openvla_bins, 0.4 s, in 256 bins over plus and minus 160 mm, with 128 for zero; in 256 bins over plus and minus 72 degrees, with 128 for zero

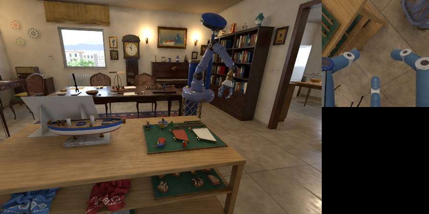R 556 -99 1351, -33 93 15, 84 22 50, 64, tips 0 -40 147, 34 20 146, -35 20 146. Base. Camera 507, 2 -95 -31

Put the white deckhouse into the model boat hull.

128 128 128 128 128 128 115 128 128 128 128 128 128 128 128 128 108 83 135
